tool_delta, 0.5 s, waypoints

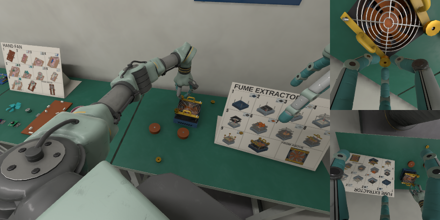R 304 213 216, 0 100 0, -79 0 62, 142, tips 0 -82 147, 71 41 147, -71 41 147. L 91 537 623, 0 100 0, -47 0 -89, 25, tips 0 20 146, 18 -10 146, -18 -10 146. Base. Head 38 46. Camera 646, 0 72 69, 100 0 0

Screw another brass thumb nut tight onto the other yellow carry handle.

R500500500500500500500 L499501503500499570481t500498500i497502499m503502499 B500500500
